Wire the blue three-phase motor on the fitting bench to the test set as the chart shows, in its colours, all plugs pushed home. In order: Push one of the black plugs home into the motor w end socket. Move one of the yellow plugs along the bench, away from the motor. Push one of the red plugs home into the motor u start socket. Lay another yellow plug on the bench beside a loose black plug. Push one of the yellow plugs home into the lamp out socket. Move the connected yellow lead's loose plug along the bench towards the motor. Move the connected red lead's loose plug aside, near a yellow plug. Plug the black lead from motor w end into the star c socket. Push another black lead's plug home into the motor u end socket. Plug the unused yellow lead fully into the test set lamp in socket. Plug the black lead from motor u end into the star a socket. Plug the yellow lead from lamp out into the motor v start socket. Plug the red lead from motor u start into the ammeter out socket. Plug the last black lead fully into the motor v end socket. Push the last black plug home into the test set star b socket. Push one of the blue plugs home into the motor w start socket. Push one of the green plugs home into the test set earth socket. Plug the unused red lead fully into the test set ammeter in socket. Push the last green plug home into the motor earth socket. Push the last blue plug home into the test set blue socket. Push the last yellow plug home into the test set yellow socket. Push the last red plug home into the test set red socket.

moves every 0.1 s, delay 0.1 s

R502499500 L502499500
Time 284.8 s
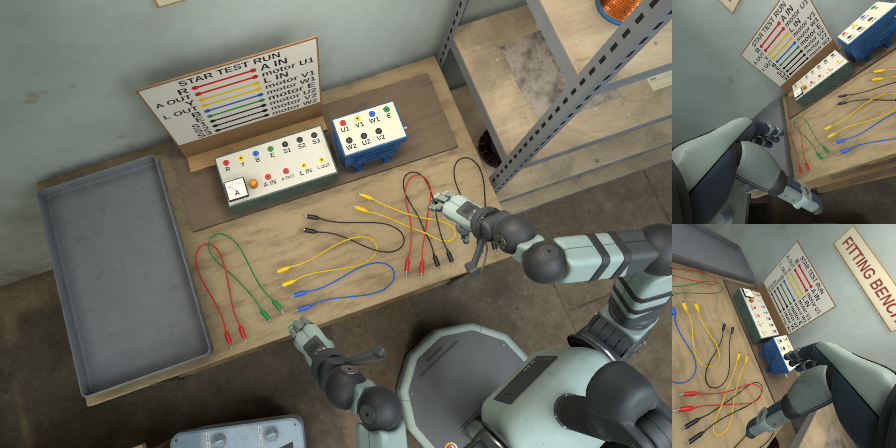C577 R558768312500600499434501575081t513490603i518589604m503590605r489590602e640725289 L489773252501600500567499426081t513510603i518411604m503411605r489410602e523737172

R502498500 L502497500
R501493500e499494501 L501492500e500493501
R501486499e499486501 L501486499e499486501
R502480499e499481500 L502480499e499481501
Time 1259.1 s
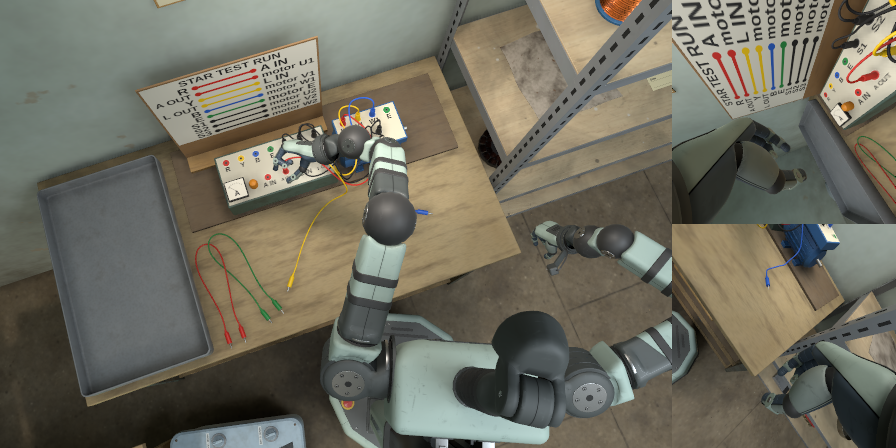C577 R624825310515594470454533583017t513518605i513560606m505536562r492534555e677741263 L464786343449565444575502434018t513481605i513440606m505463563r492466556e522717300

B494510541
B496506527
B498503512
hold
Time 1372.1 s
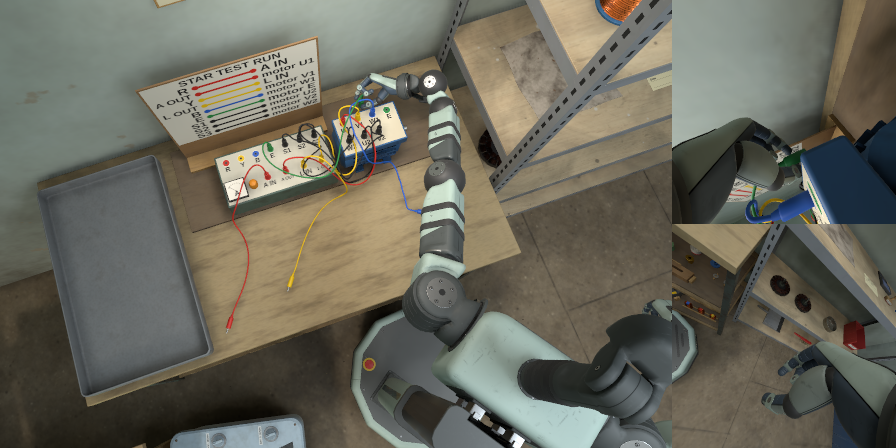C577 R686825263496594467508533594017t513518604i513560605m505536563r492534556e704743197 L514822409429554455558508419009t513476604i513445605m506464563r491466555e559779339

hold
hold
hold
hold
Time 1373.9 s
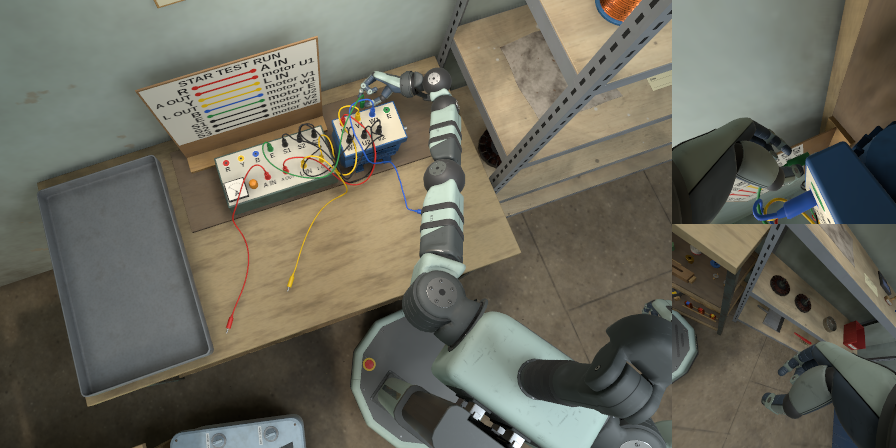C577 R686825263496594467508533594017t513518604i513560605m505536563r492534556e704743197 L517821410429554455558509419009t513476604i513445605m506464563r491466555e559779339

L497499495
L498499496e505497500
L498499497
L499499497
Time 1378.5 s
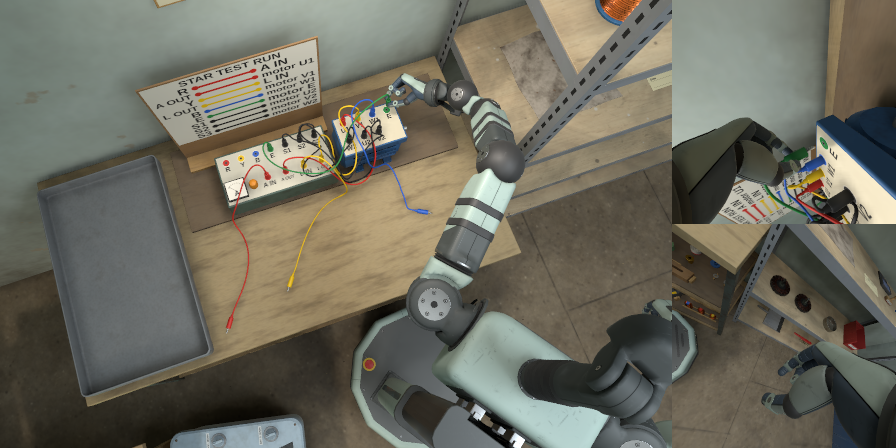C577 R687825263496594467508533594017t513518604i513560605m505536563r492534556e704743197 L532810403425561472535501406001t513470604i513450605m506463553r491464547e578743335

L499500499
hold
L499501500
hold
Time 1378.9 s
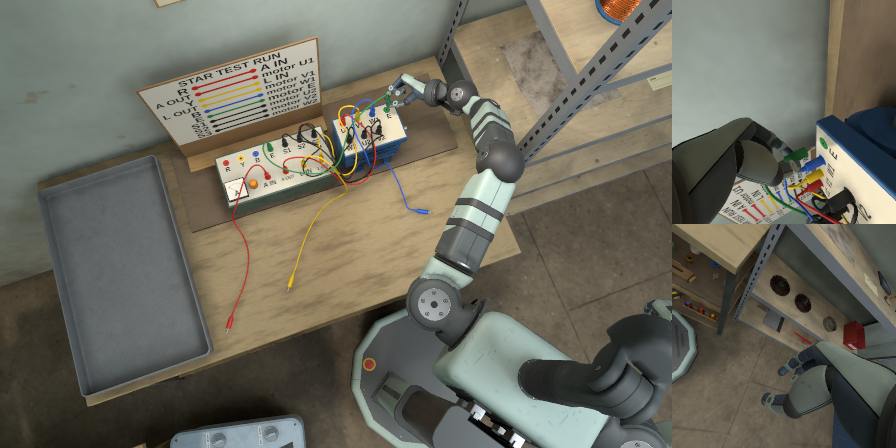C577 R687825263496594467508533594017t513518604i513560605m505536563r492534556e704743197 L532811403425561472535501406001t513470604i513450605m506463553r491464547e578743335

hold
hold
L498502499500501502500
L498505499499501503500
L498505499499500502500
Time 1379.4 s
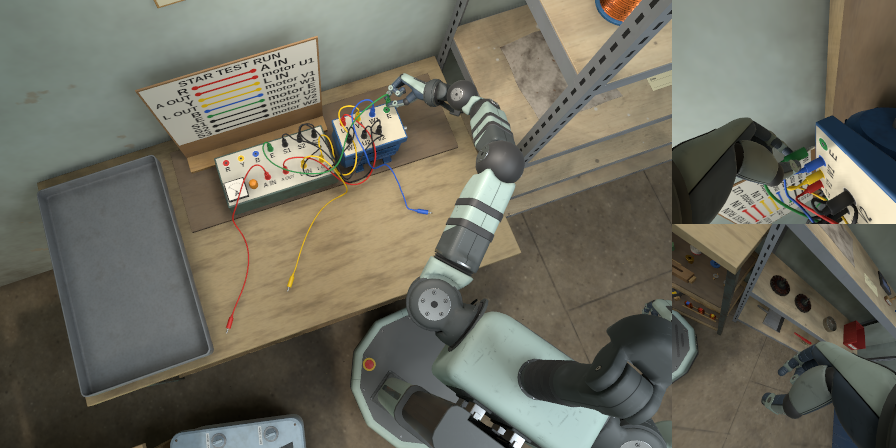C577 R687825263496594467508533594017t513518604i513560605m505536563r492534556e704743197 L532811404425560473535501406001t513470604i513450605m506463553r491464547e579744335

L498504499
L498503499
hold
hold
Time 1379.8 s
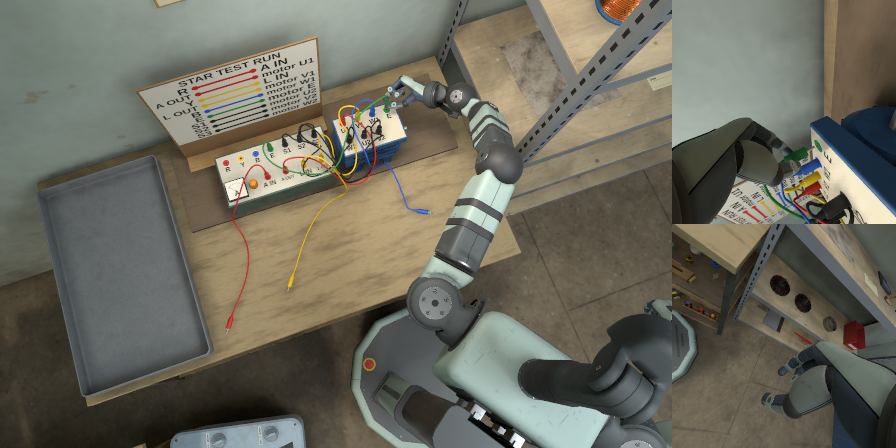C577 R687825263496594467508533594017t513518604i513560605m505536563r492534556e704743197 L532813404423558472535501406001t513470604i513450605m506463553r491464547e579747335

hold
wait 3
L499498498
hold
hold
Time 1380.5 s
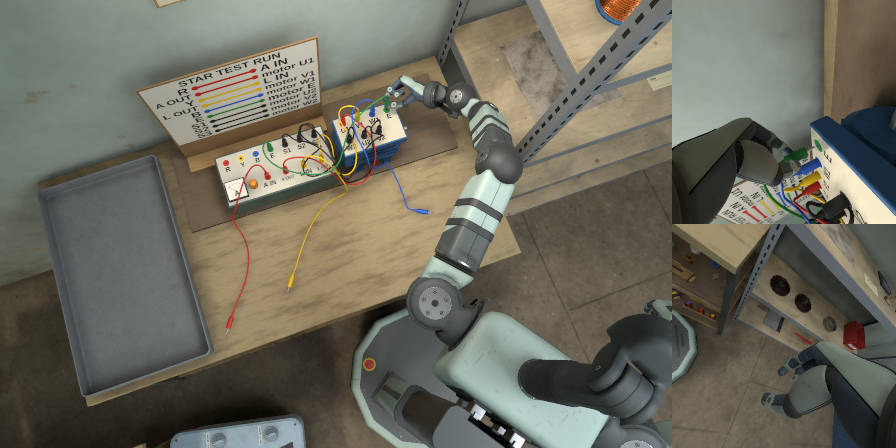C577 R687825263496594467508533594017t513518604i513560605m505536563r492534556e704743197 L531813404424558472535501406001t513470604i513450605m506463553r491464547e579746335

L499500499
hold
hold
L499500499
L499502498
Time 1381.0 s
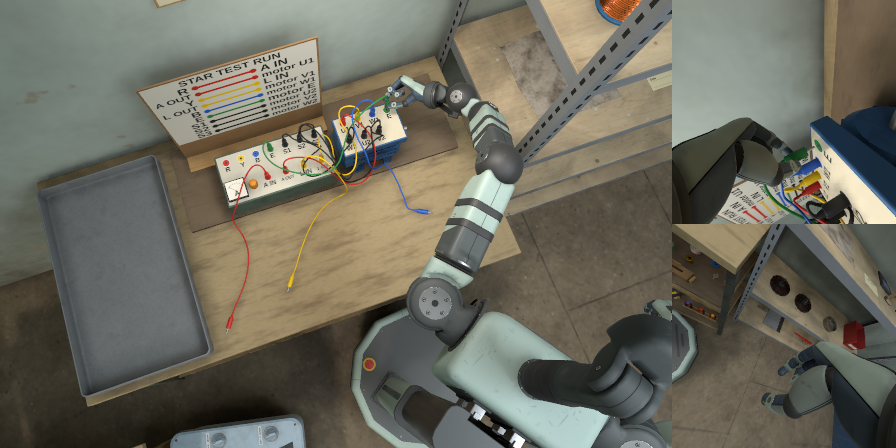C577 R687825263496594467508533594017t513518604i513560605m505536563r492534556e704743197 L532813404423558472535501406001t513470604i513450605m506463553r491464547e579746335

L499503498
L499503499
L499502499
L499502499
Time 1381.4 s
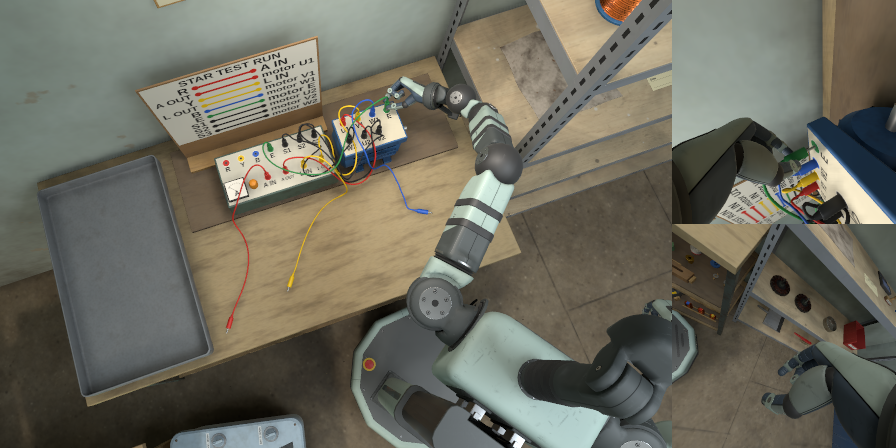C577 R687825263496594467508533594017t513518604i513560605m505536563r492534556e704743197 L532814403423558472535501406001t513470604i513450605m506463553r491464547e579747335

hold
hold
hold
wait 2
L500500499
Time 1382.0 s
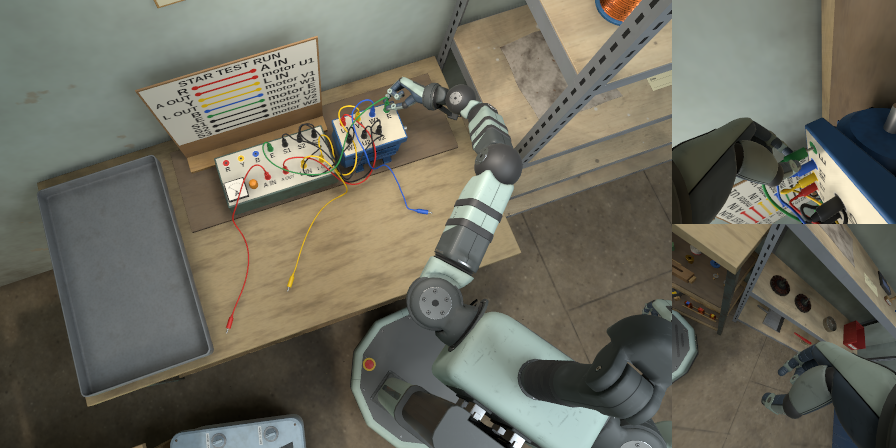C577 R687825263496594467508533594017t513518604i513560605m505536563r492534556e704743197 L532815403423558472535501406001t513470604i513450605m506463553r491464547e579748335

L501501499
hold
L499502498
L498503498
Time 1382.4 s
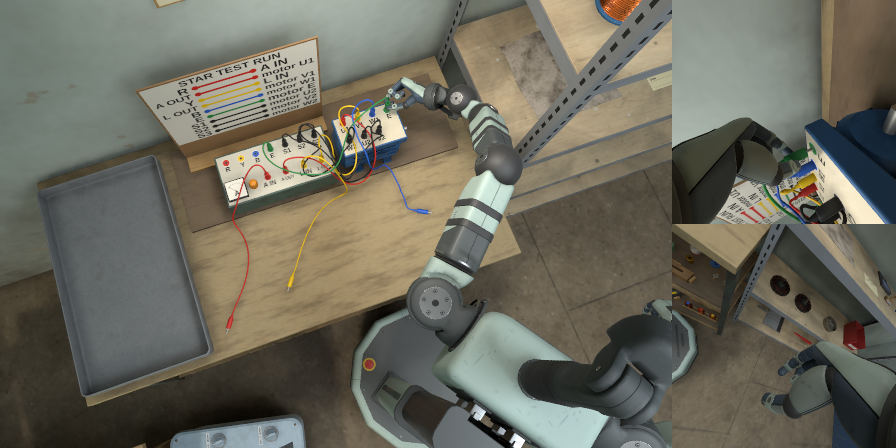C577 R687825263496594467508533594017t513518604i513560605m505536563r492534556e704743197 L532815404423558472535501406001t513470604i513450605m506463553r491464547e579748335

L498503498
L499503499
L500503500
hold
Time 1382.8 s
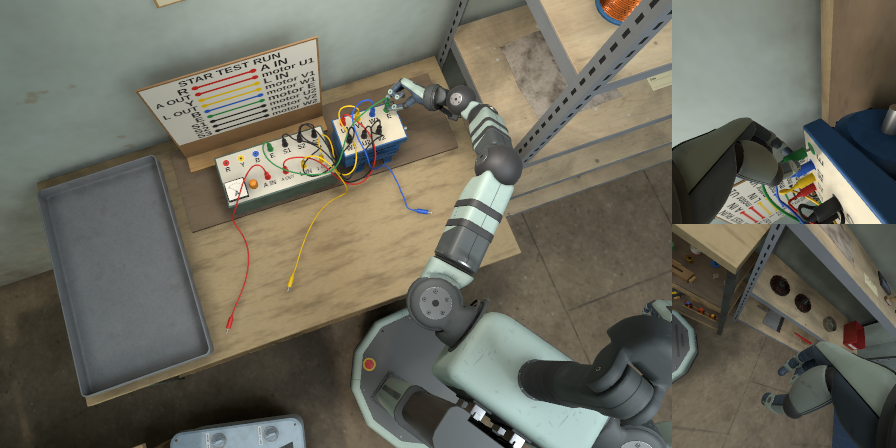C577 R687825263496594467508533594017t513518604i513560605m505536563r492534556e704743197 L532816403423558472535502406001t512469604i513450605m506463553r491464547e579749335

L501503499
L502503498
L501502496
L499501496
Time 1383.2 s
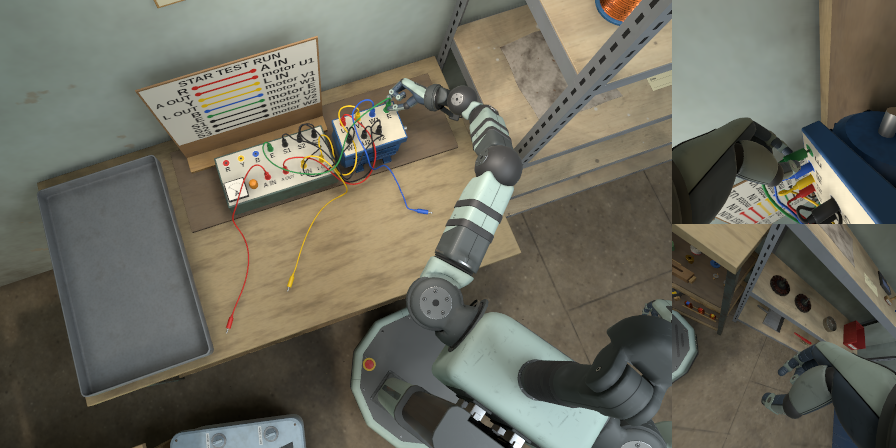C577 R687825263496594467508533594017t513518604i513560605m505536563r492534556e704743197 L533816403423558472535501406001t512469604i513450605m506463553r491464547e579750335

L498502497
L497502498
L497502499
L497501500
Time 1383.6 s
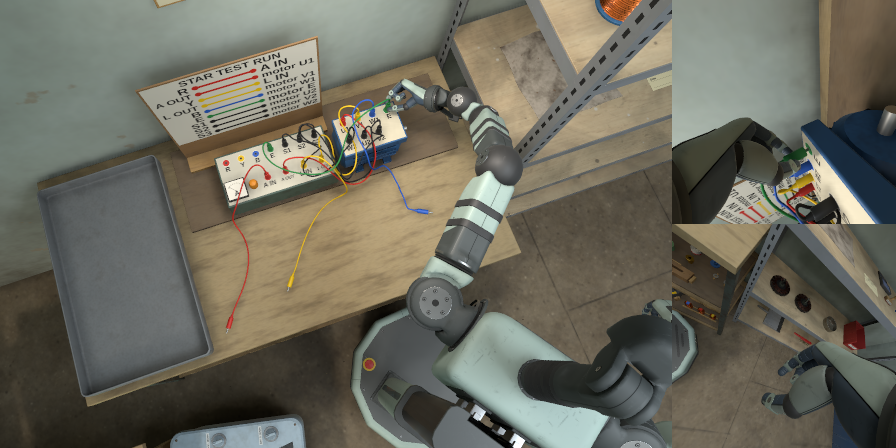C577 R687825263496594467508533594017t513518604i513560605m505536563r492534556e704743197 L532816403423558473535502406000t513469604i513449605m506463553r491464547e579749335

L498501501
hold
hold
hold
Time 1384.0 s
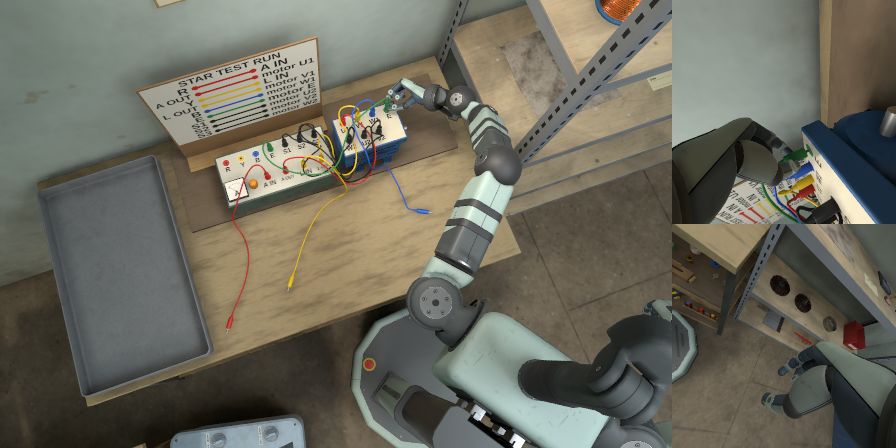C577 R687825263496594467508533594017t513518604i513560605m505536563r492534556e704743197 L532816403423558472535501406000t512469604i513450605m506463553r491464547e579749335

Lt501491497i501509497
L498499500t499500500i500501500
L498495500t500501500i500499500
L498491500
L498489500t500500499i500499500
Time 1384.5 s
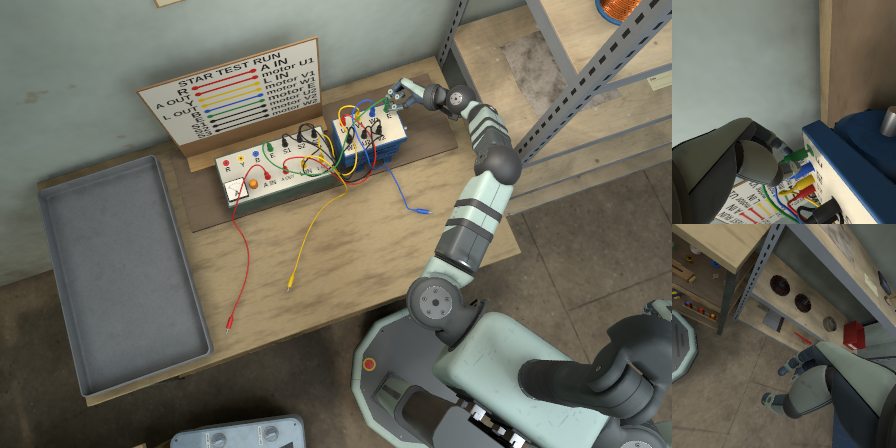C577 R687825263496594467508533594017t513518604i513560605m505536563r492534556e704743197 L532816404424558472535501406003t512471604i513448605m506463553r491464547e579749335

L498492499t500500499i500499500
L499495499t500502500i500498500
Lt500504501m500500502r500501502
L499500500t500504501m500501504r500501504
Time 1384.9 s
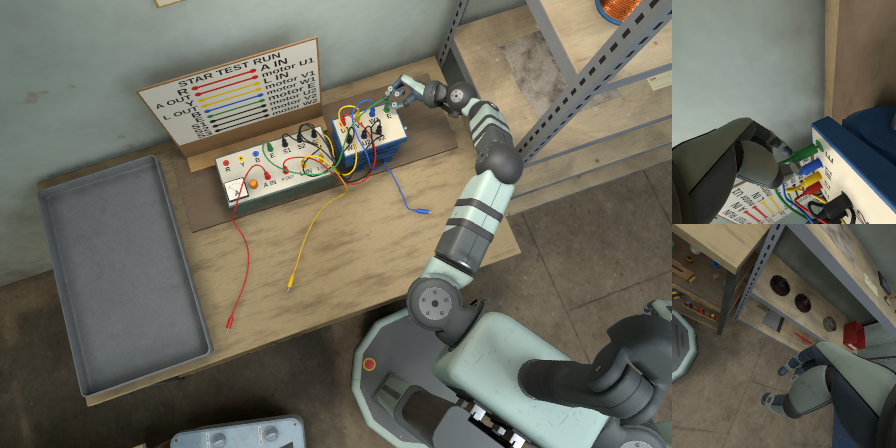C577 R687825263496594467508533594017t513518604i513560605m505536563r492534556e704743197 L532813404423558472535501406004t512471603i513447605m506463553r491464547e579746335

Lt501500500i500501500m499501509r500502508
Lt500495500i500504500
Lt500495500
Li500504500
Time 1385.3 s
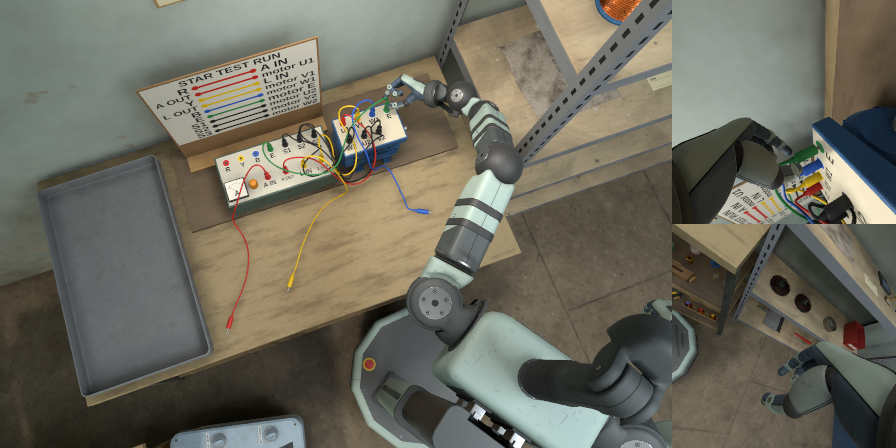C577 R687825263496594467508533594017t513518604i513560605m505536563r492534556e704743197 L532813404423558472535501406005t513473604i513447605m505464561r491466554e579747335

Lt500496500i500504500
Lt500496500i500504500
Lt500501500i500505500
Lt500498499i500502499
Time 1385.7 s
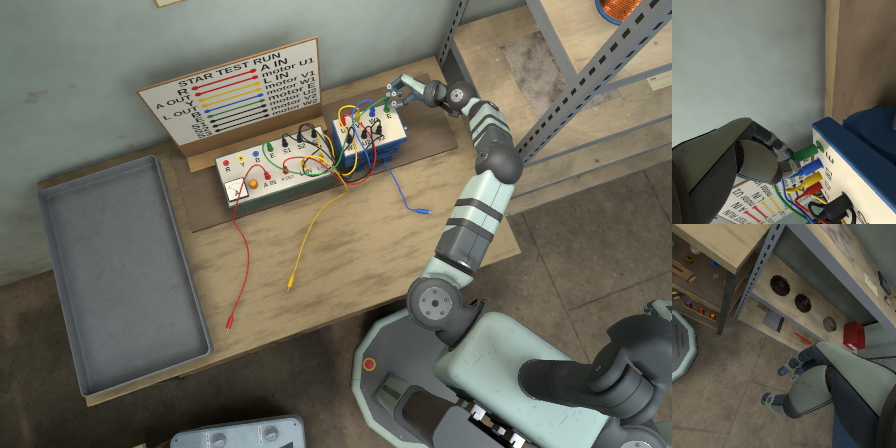C577 R687825263496594467508533594017t513518604i513560605m505536563r492534556e704743197 L532813404423558472535501406000t512469605i513452605m505464563r491466556e579747335

Lt501493498i501506498m500500499r500500499
Lt502487496i502509496m500500497r500500497
Lt502486495i502512495
Lt501489496i501510496m500500497
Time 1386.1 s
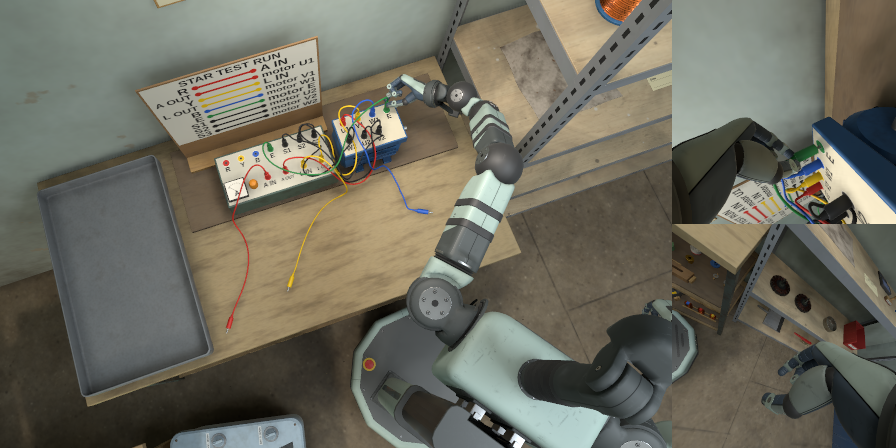C577 R687825263496594467508533594017t513518604i513560605m505536563r492534556e704743197 L532813404423558472535501406000t512468604i514453605m505463562r491466554e579747335

Lt501494498i501505498m500500497r500500498
Lr500500498
Lm500500497r500500498
Lr500500498
hold
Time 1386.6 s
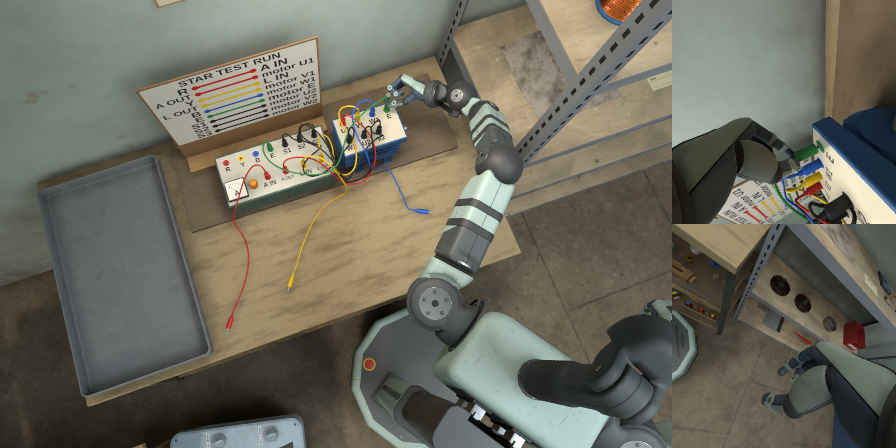C577 R687825263496594467508533594017t513518604i513560605m505536563r492534556e704743197 L532813404423558472535501406000t513468604i514453605m505463556r491466550e579747335

Lm500500499r500499499
Lt500497499i500503499m500500501r500500501
Lt500503500i499497500m500499503r500500504
Lt500507500i499494500m500500504r500500505
Lt500507500i499493500r500500504
Lm500500502
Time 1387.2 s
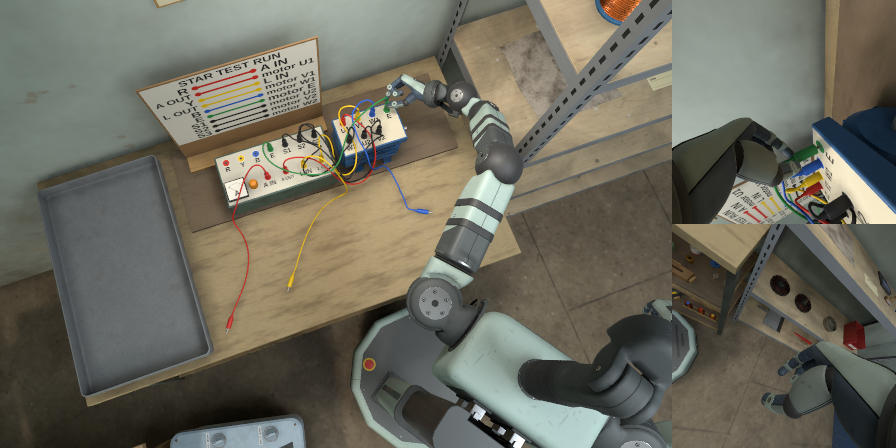C577 R687825263496594467508533594017t513518604i513560605m505536563r492534556e704743197 L532813404423558472535501406003t512472604i513449605m505463559r491466554e579747335

Li499498500m500500502
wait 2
Lm500500501
Lt500499500i500501500
Lt500496500i500504500
hold
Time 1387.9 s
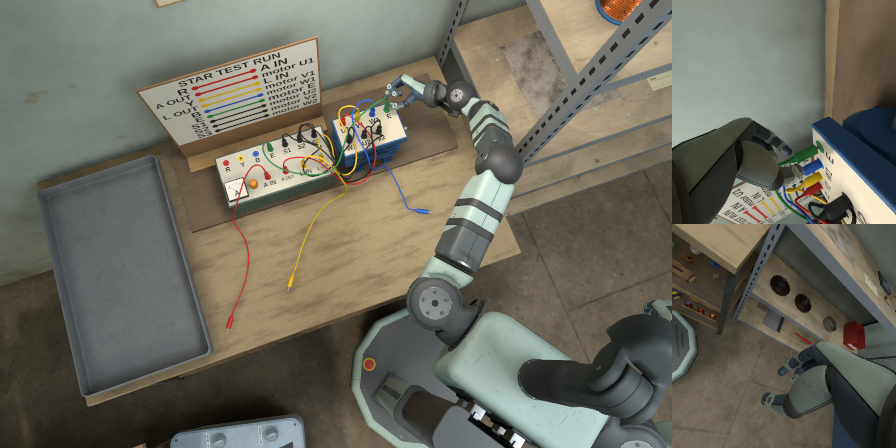C577 R687825263496594467508533594017t513518604i513560605m505536563r492534556e704743197 L532813404423558472535501406008t512475604i513446605m505463562r491466555e579747335

L498499498t500496500i500504500
Lt500496500i500504500
Lt500496500i500504500
L499500499t500496500i500505500
